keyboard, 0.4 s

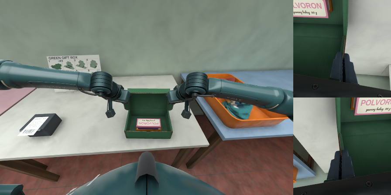R 135 351 362, -9 86 50, -98 0 -19, 2. L -116 351 366, 13 86 49, -97 0 25, 2. Base. Head 0 41. Camera 542, 0 66 75, 100 0 0

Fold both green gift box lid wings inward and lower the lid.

R> a27 f1 w1 i3 e7 j7 z29 L> d27 i3 q7 l7 z28
